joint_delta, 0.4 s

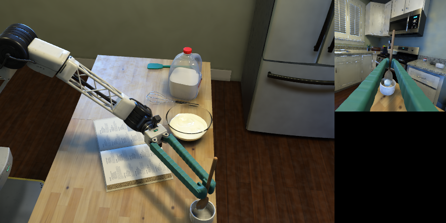R joints 1 33 94 -117 55 -44, 1198 -314 157, 67 -74 -5, -74 -67 -1, 9. Torso joints 171. Camera 1120 -1105 1128, -6 77 -64, 99 10 3

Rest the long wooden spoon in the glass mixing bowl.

R490515528458556546491
